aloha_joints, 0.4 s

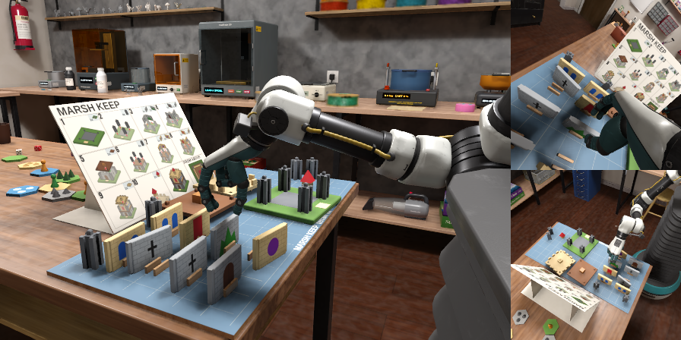R joints 6 33 108 23 -73 19, 472 -395 99, -1 0 -100, 99 -17 -1, 37, tips 15 21 124, 24 73 125, 6 73 125, -10 40 66, -21 39 60. Torso joints 347. Base. Camera 224 235 357, 28 -92 -27, -96 -29 0
[0.097, 0.583, 1.877, 0.401, -1.280, 0.339, 0.39, 0.015, 0.021, 0.124, 0.024, 0.073, 0.125, 0.006, 0.073, 0.125, -0.010, 0.040, 0.066, -0.021, 0.039, 0.060, 0.347, 0.000, 0.000, 0.000]

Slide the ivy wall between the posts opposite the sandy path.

[0.083, 0.539, 1.813, 0.374, -1.210, 0.296, 0.39, 0.015, 0.020, 0.124, 0.023, 0.073, 0.126, 0.007, 0.073, 0.125, -0.010, 0.040, 0.066, -0.021, 0.039, 0.060, 0.347, 0.000, 0.000, 0.000]
